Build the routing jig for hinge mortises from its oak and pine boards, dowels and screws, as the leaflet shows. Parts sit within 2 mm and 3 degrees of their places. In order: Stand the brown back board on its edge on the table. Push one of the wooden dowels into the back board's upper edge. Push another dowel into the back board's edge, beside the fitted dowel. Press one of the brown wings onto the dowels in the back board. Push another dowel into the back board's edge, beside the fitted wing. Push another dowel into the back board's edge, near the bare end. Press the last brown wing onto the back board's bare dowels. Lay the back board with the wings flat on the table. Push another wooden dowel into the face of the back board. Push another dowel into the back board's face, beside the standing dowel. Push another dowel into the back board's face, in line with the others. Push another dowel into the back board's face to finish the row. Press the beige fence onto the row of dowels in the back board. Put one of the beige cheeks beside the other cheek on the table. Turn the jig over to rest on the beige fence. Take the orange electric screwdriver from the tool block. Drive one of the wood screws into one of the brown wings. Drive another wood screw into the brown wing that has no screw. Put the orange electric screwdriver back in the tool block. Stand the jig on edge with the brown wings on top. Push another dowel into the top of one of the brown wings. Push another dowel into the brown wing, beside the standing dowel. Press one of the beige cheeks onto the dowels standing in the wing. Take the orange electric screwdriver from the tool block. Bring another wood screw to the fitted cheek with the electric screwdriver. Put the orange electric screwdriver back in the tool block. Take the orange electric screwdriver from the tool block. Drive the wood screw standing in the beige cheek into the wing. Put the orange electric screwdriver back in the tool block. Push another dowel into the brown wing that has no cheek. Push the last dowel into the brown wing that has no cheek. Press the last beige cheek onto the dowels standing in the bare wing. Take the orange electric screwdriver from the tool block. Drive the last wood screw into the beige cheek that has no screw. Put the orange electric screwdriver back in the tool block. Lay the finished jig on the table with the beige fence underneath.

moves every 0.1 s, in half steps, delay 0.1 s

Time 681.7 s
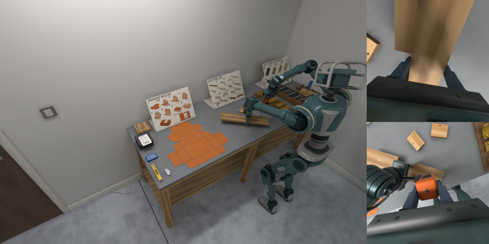C540 R670732595494598521595499532042e742664610 L640786595500600500480500402076e614695534

hold
R500526502
R500526502
R500526502
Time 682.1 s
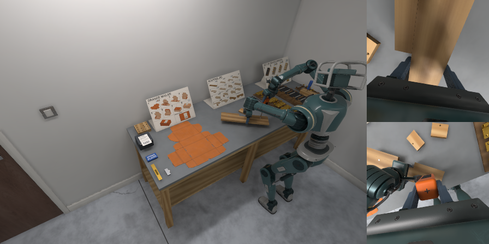C540 R670733595494598521595499532042e742664610 L640786595500600500480500402076e614695535

hold
R498526502
R498528502
hold
